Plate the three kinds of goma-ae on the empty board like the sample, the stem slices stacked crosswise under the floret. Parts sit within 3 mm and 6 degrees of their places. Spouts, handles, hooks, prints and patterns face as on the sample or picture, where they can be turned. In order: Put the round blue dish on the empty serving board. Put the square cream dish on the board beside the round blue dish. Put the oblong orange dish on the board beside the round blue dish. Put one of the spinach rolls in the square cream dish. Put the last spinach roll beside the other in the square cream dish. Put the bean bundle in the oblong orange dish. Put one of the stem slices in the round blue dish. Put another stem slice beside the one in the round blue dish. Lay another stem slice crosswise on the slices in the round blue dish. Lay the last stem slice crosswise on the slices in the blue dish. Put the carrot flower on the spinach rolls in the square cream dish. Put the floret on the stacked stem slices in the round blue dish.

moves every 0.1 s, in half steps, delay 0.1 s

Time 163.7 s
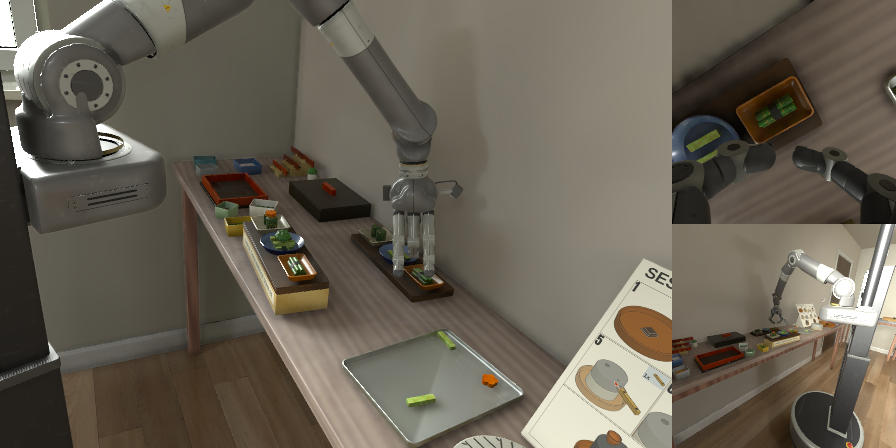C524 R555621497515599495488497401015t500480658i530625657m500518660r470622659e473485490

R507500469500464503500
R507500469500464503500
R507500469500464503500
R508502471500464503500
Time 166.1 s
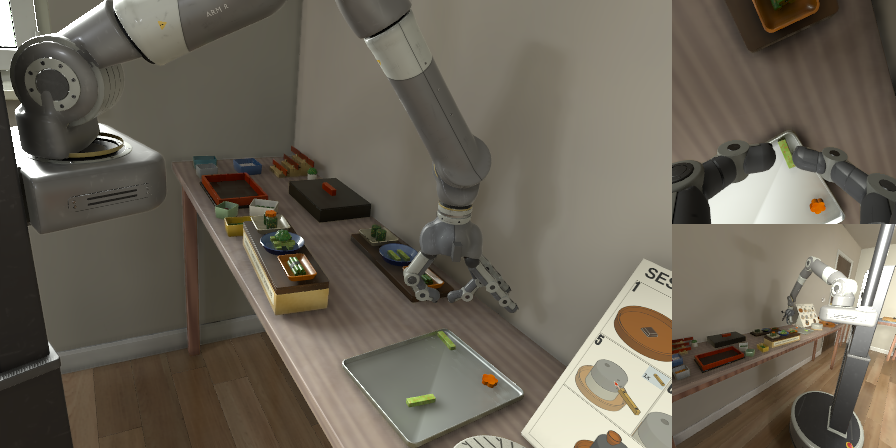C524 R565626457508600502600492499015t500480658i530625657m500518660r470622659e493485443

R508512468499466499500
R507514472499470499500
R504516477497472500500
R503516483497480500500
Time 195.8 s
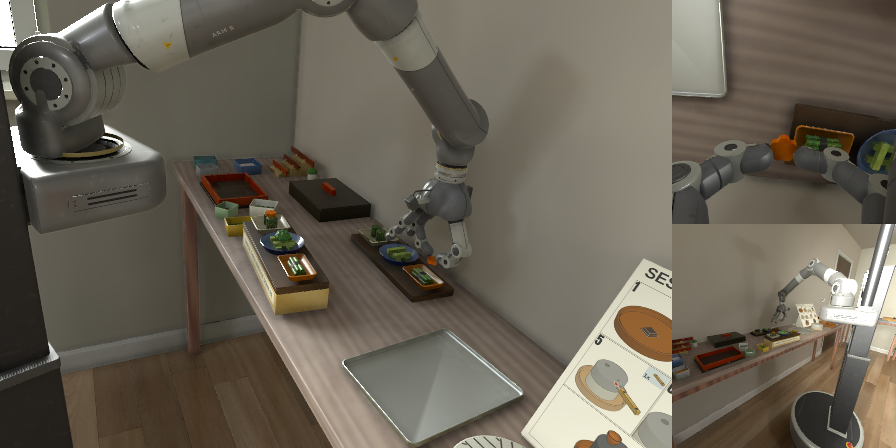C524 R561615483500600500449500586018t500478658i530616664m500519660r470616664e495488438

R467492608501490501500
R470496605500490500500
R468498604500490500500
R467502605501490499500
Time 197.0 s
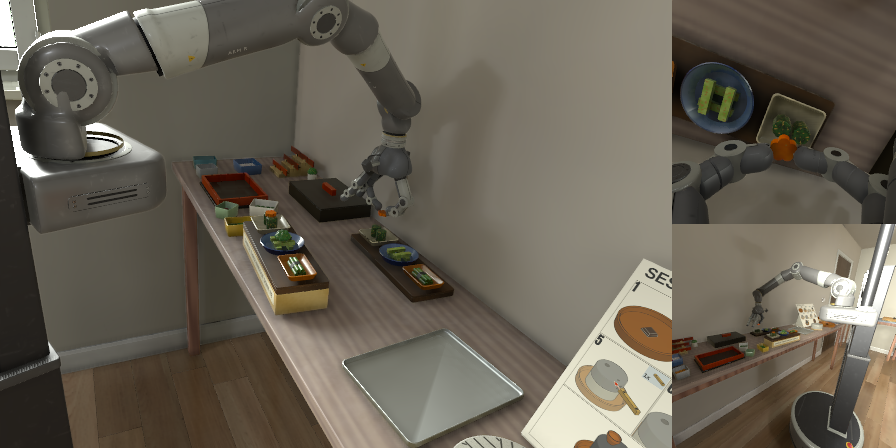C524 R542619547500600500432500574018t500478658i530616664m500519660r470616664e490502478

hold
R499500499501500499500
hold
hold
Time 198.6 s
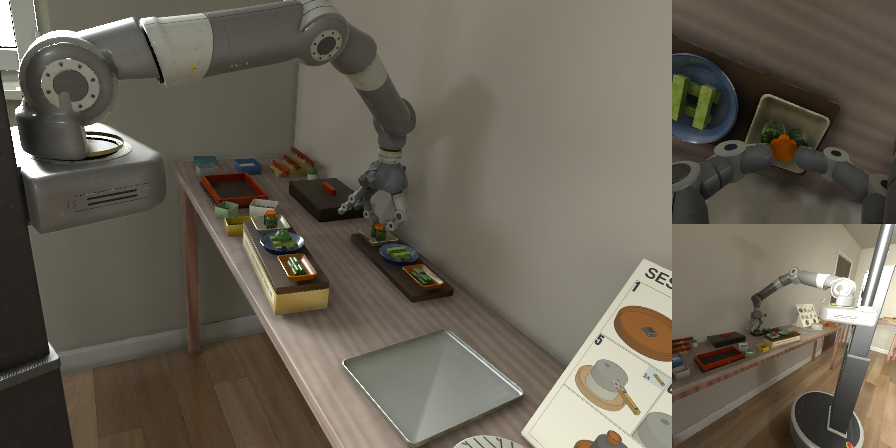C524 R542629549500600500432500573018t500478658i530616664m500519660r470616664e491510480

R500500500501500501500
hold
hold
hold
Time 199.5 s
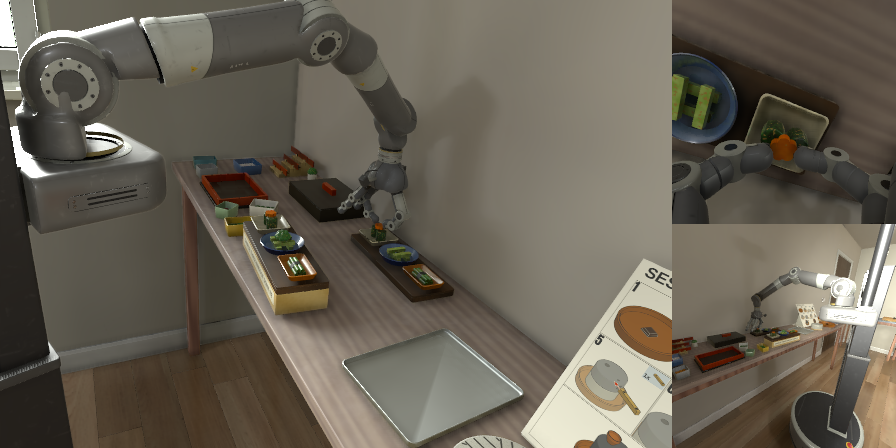C524 R542628549500600500432500573019t500477658i530617664m500520660r470616664e491510480

R500482500i500504497m500502500r500504497
R500474500i500506495r500506495
R500470500i500506495m500501500r500507494
R503470500i500505495r500506496
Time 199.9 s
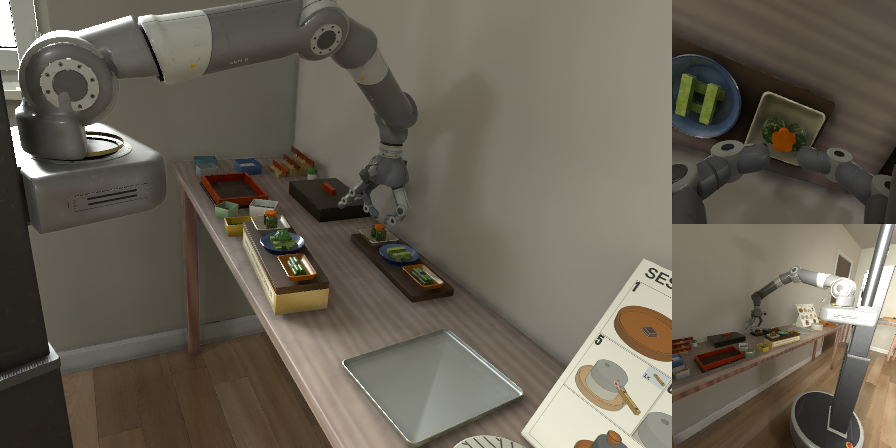C524 R542624549500600500432500573024t500475658i530620662m500522660r470620661e491507480

R500476500i500504496
R500486500
Ri500503497r500501499
R500500500
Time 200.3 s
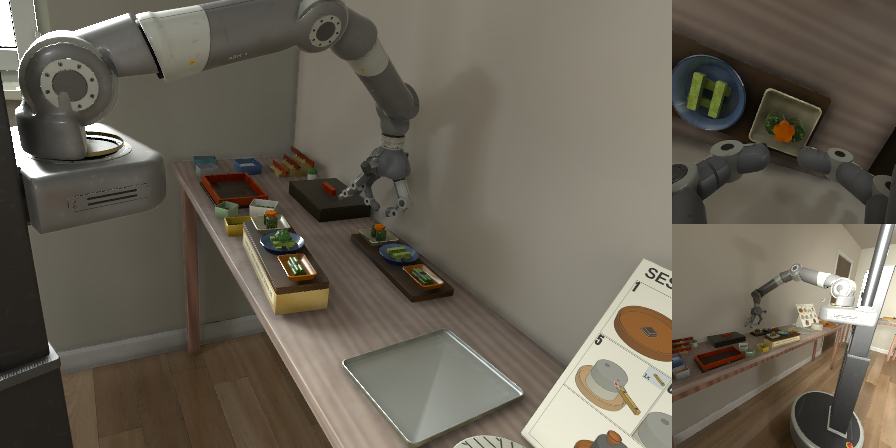C524 R542620549500600500432500573025t500475658i530620661m500523660r470624657e490504479

hold
R500498500t500496500i500503497m500504500
R499488499t500489501i500503497m500511500
R496476496i500503497
R486458488i500503497
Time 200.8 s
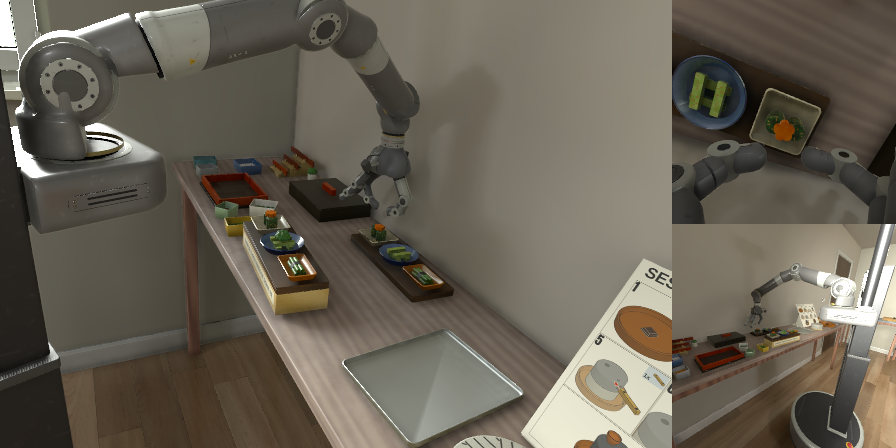C524 R542618549500600500432500573035t500470658i530618663m500529660r470625657e490503479

R477444481i500503497
R472442476t500499499
R472452476i500505496
R479466481i500506495
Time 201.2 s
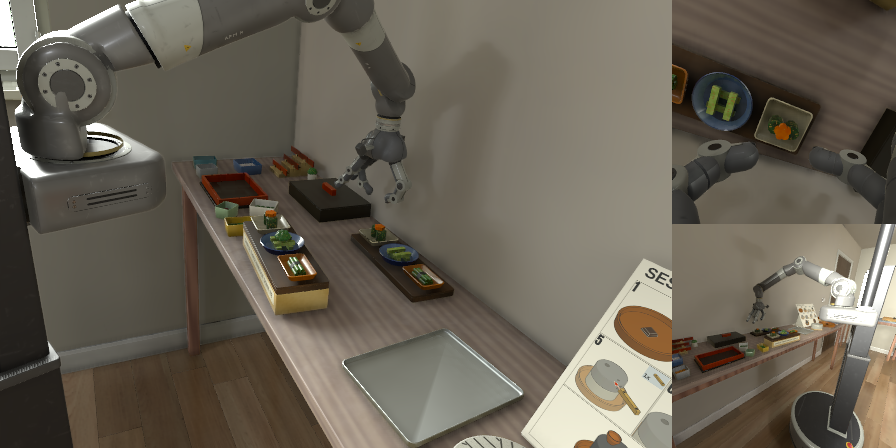C524 R537607545500600501432500573046t500464658i530615665m500534660r470625657e488492474

R488480487
R493490496i500505496
Ri500505496
hold
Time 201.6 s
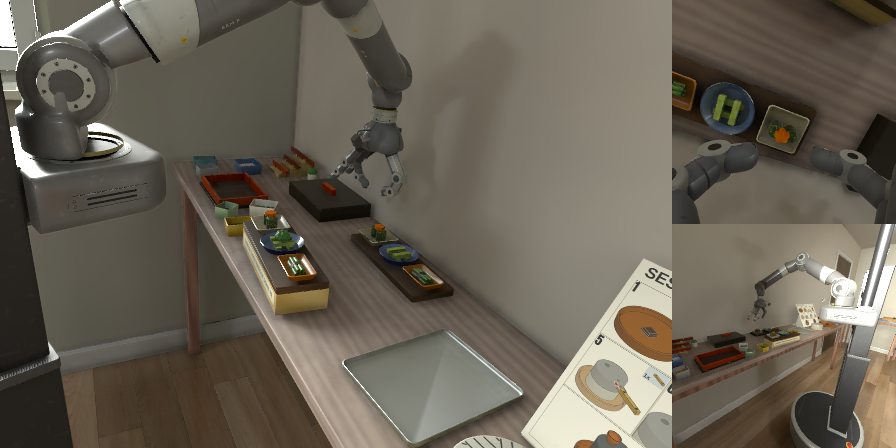C524 R534603543500600500432500573046t500464658i530620661m500534660r470625657e486486471

Ri500503497
Ri500503497 B499500501
B494500509
Ri500504496 B483500524
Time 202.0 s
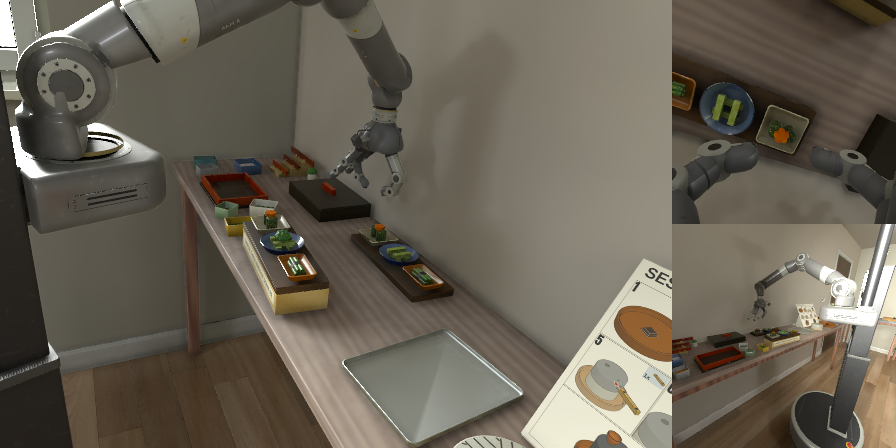C524 R534603543500600500432500573046t500464658i530622660m500534660r470625657e486486471

R494498500 B472499541
R492496500499498499500 B462498555
B456497563
B453497566
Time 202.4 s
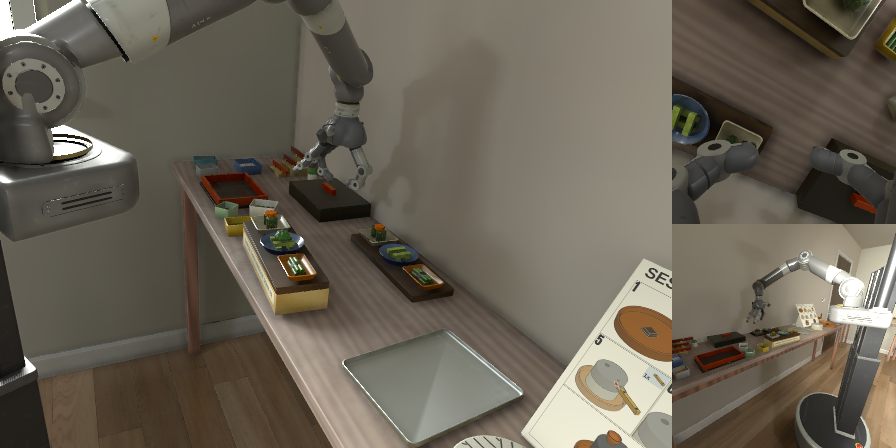C524 R507603551500600500422500563046t500464658i530622660m500534660r470625657e472486473

B453497564
B457498559
B464498550
B474499538
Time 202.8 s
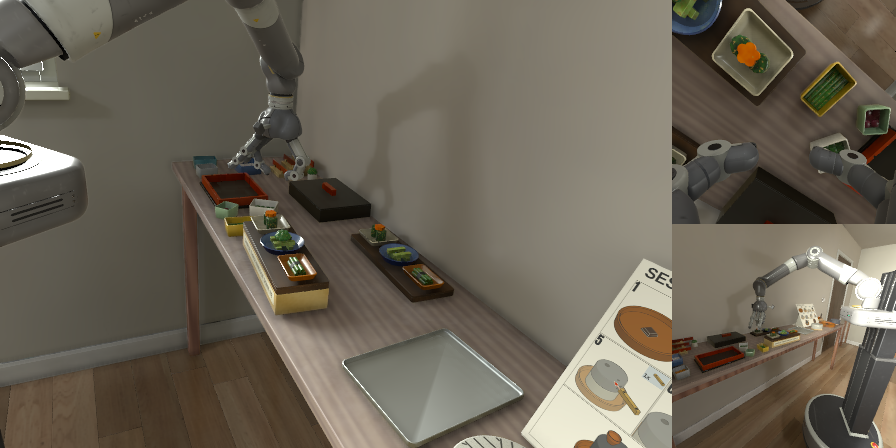C524 R469603554500600500412500547046t500464658i530622660m500534660r470625657e449486471

B485499521
R506502500 B497500507
R507502499 B508500503
R504502502 B519500506
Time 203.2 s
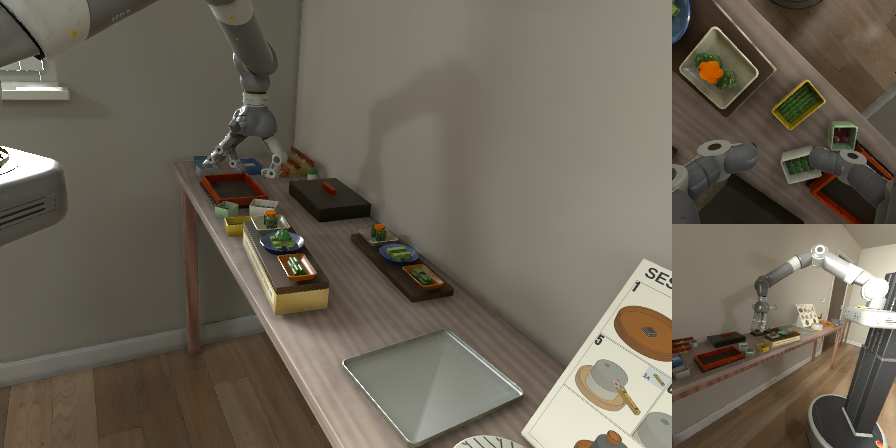C524 R458603554500600500409501542046t500464658i530622660m500534660r470625657e440486470

B528500511
R498502504500502500500 B537500516
B545501520
B552501522
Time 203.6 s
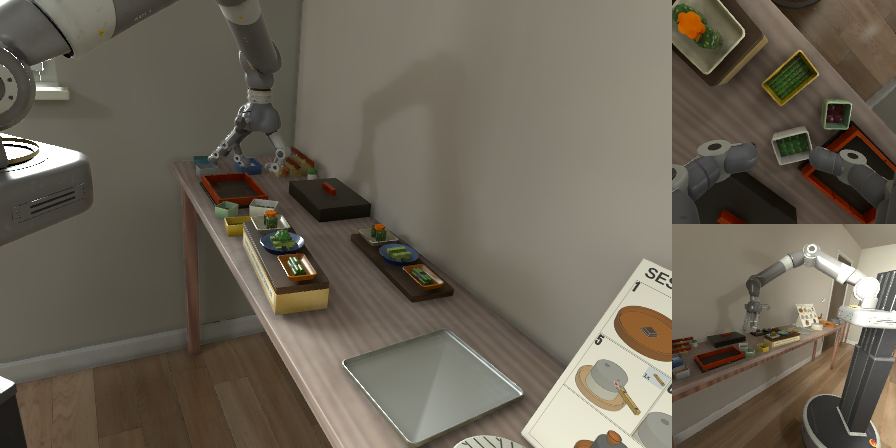C524 R458603569500600500408500540046t500464658i530622660m500534660r470625657e442486481

B557501523
B562501524
R499500501 B566502526
B568502527
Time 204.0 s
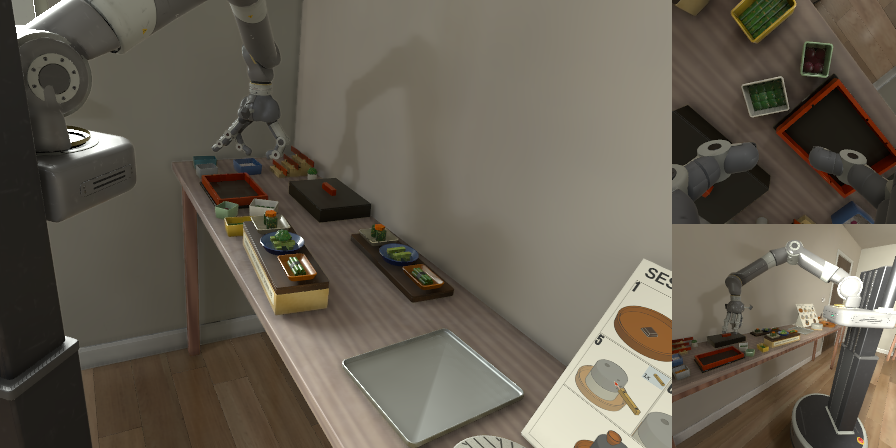C524 R454603599500600500406500533046t500464658i530622660m500534660r470625657e445486509

B567502526
B566501524
B564501524
B560501524
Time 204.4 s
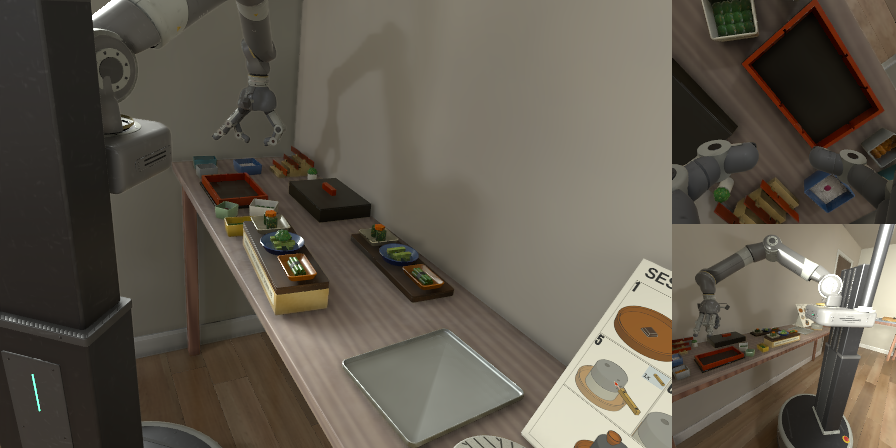C524 R449603632500600500403500525046t500464658i530622660m500534660r470625657e446486542

B554501522
B547501519
R502498496 B540501516
B531501512
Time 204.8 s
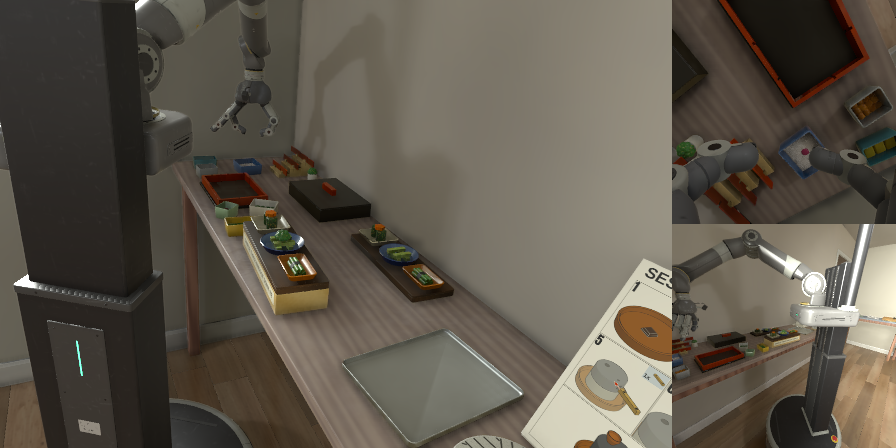C524 R441603658500600500402500519046t500464658i530622660m500534660r470625657e445486569

B522500507
B512500503
hold
hold
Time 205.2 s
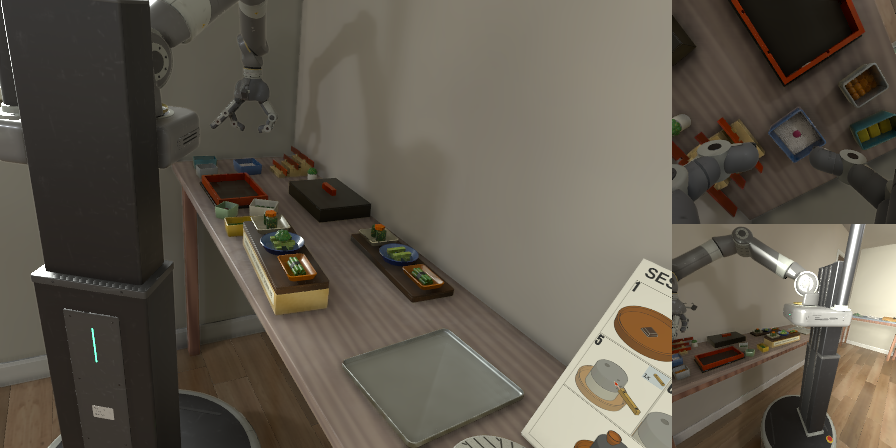C524 R439603667500600500401500517046t500464658i530622660m500534660r470625657e444486580

hold
hold
hold
hold
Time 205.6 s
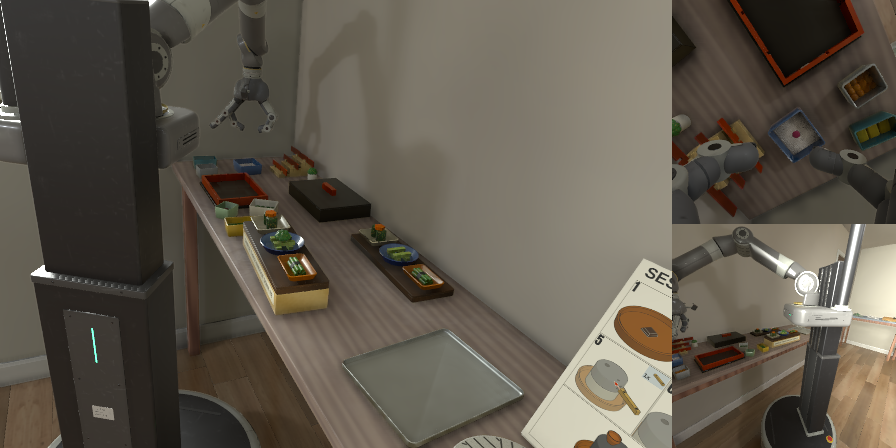C524 R439603666500600500401500517046t500464658i530622660m500534660r470625657e444486580

hold
Rt500498502m500501502
Rt500492510m500512511
Rt500469520m500533519
Rt500453518m500548516
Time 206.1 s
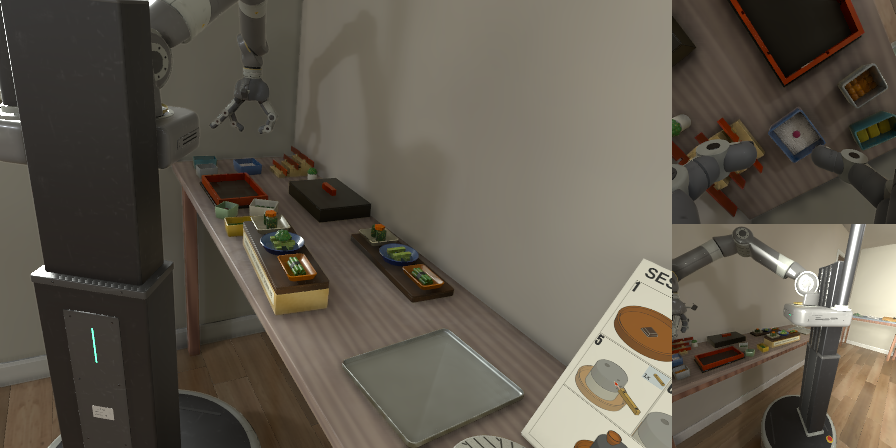C524 R439603666500600500401500517057t500460663i530622660m500540667r470625657e444486580

Rt500454509m500543507
hold
Rt500485497m500511498
Rt500493498
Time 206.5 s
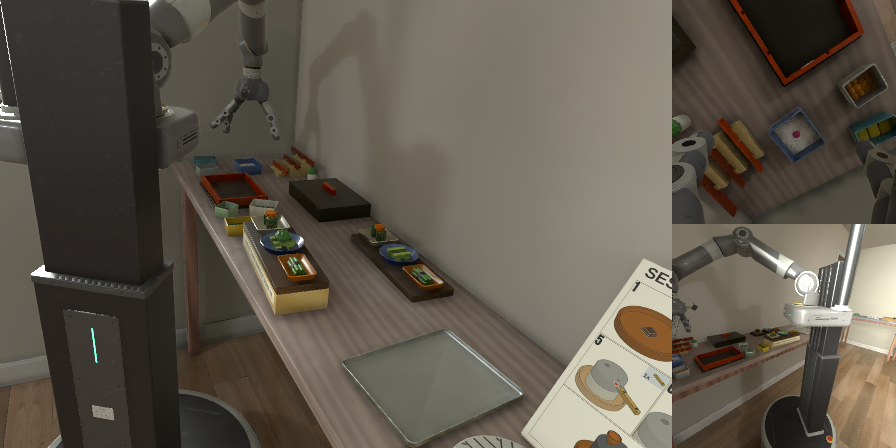C524 R439603666500600500401500517152t500412677i530622660m500588678r470625657e444486580

Rm500502500
R506500500500502500500t500506499i500503497m500492500
R520500501501506501500t500512500m500487500
R541500500504510502500m500488500
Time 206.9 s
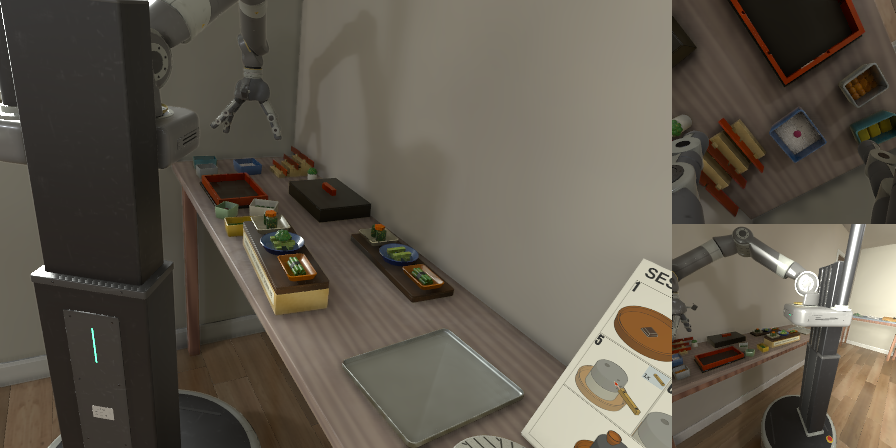C524 R440603666500600500402500518151t500412676i530621660m500586678r470625657e444486580

R565502499507518502500t500510500m500489500
R585506500507524502500t500508500m500488500
R595510502510528502500t500507500m500488500
R599516503511532500500t500506500m500489500
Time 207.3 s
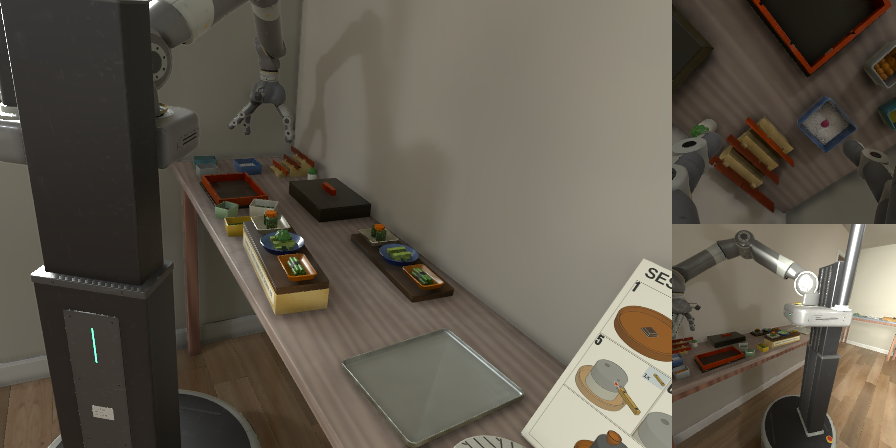C524 R455604667499600505405498532123t500424676i530621660m500570678r470625657e450487577

R599520500511532500500t500506500m500489500
R596526500511532500500t500507499m500488500
R595532502510530499500t500508499m500488500
R586536501511528498500t500509499m500488500
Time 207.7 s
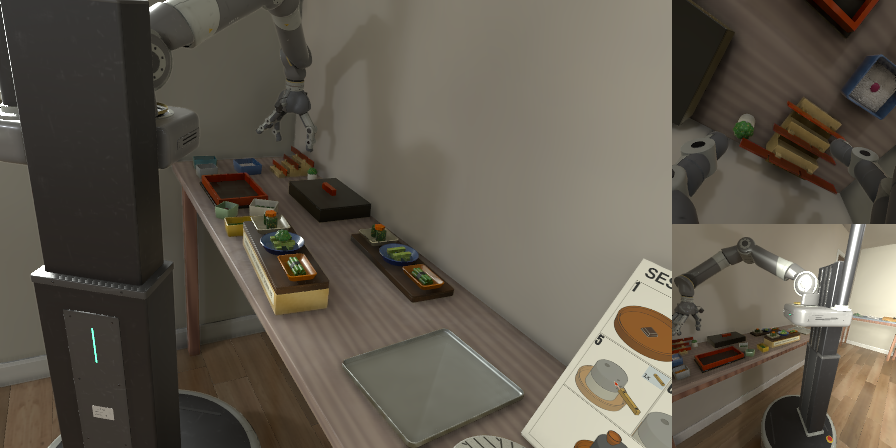C524 R477609667501599513416494554103t500431676i530621660m500557678r470625657e458491574

R574538500510524496500t500509500m500488500
R554532502507518499500t500509500m500488500
R531528501504510499500t500509500m500488500
R514520500503506497500t500510500m500488500
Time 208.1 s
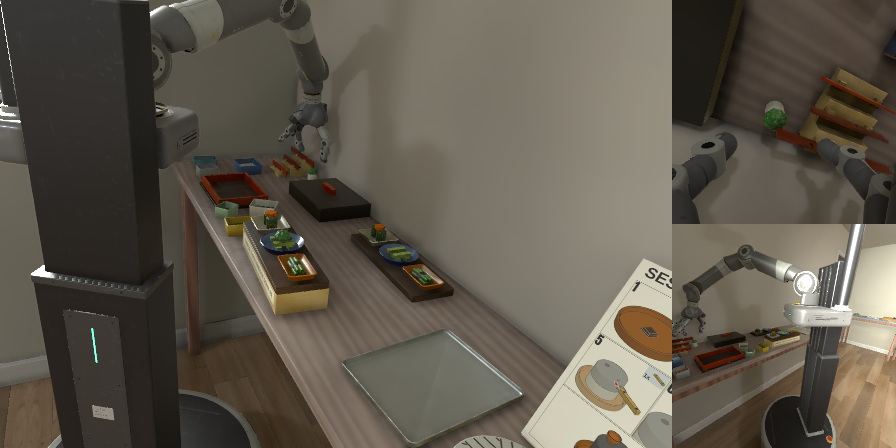C524 R491617668504598518426491567080t500440676i530621661m500543678r470625657e463498574

R503508500501502499500t500510500m500495500
Rt500512500m500495500
Rt500512500m500497500
Rt500512500
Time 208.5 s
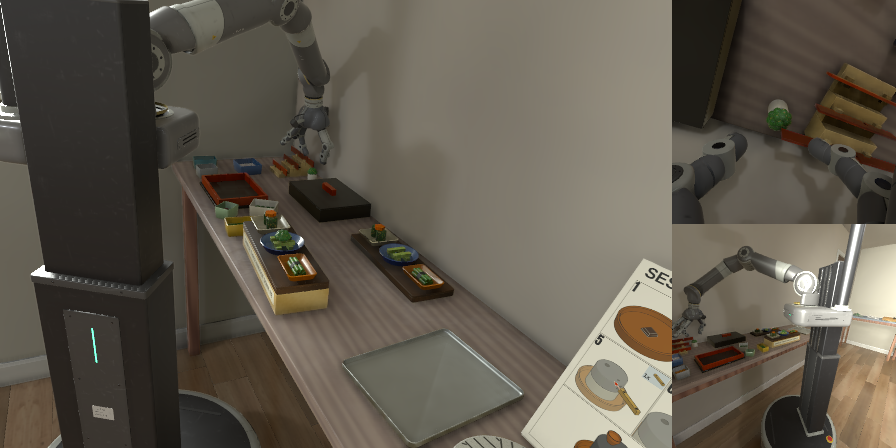C524 R492619668505598519427491568060t500452676i530621661m500535678r470625657e464499574

Rt500512500
Rt500501500i500503497m500496499r500498502
Rt500500499i500501499r500496504
Rt500501500i500504496m500499500r500500501
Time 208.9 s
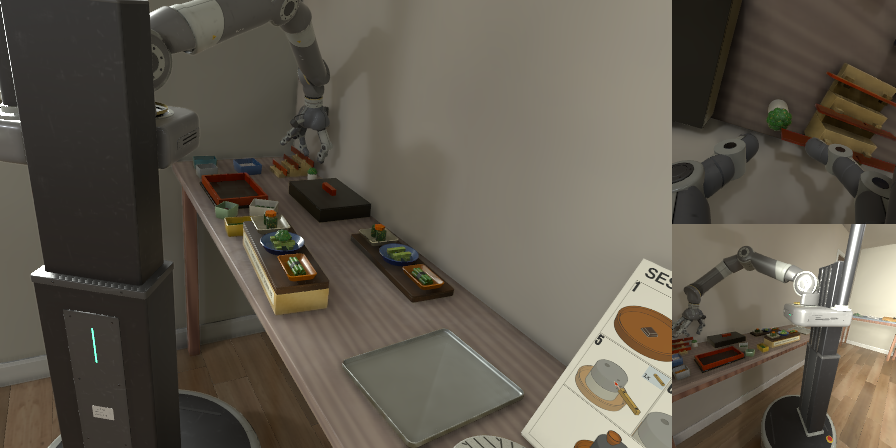C524 R492619668505598519427491568047t500461676i530620661m500532678r470624657e464499574

Rt500504500i500503497m500498500r500498502
Rt500503500i500505495m500502500r500502498
Rt500501500m500501500
R501502499t500501500i500504497m500498500r500501499
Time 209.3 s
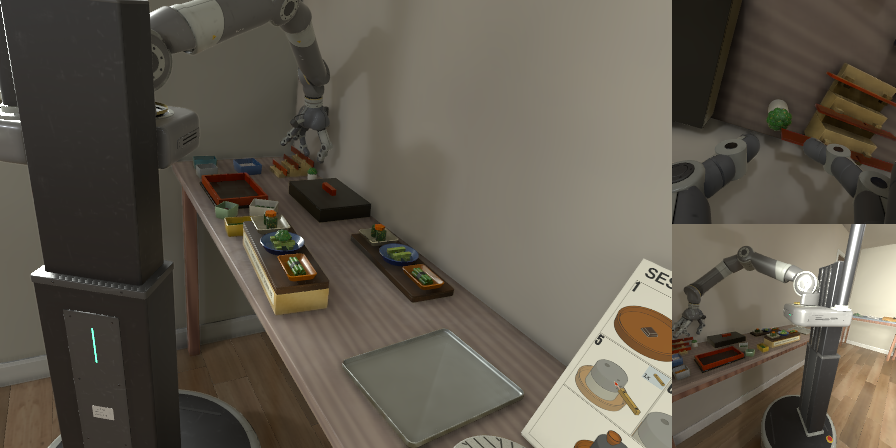C524 R492619668505598519427491568045t500463676i530619662m500531678r470621660e464499574

R501508499499498501500t500503500i500506495m500501500r500503497
R501518501497496503500t500502500i500504496m500498500r500502498
R501526501497492503500t500502500i500503497m500502500r500505496
R501532501496492501500
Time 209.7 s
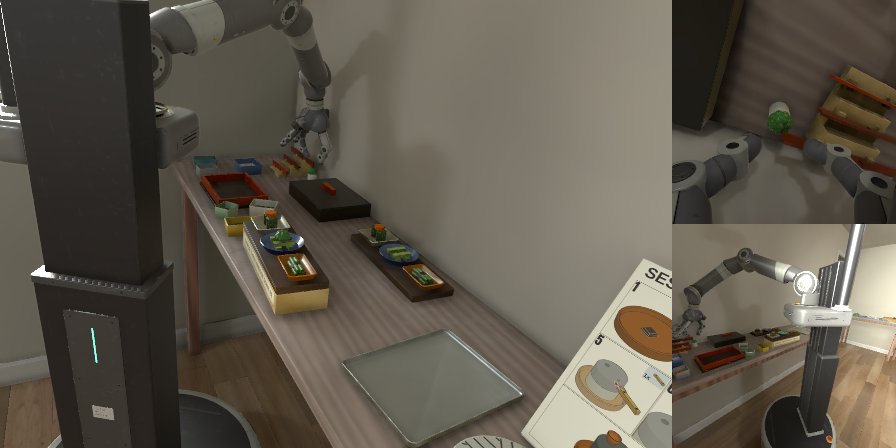C524 R492621668503598517426491566043t500465676i530623659m500531678r470621661e464502574

R500534500t500501500i500505496
R499534499r500501499
R500528500i500504496e508522500
R500520500i500501499e507518502
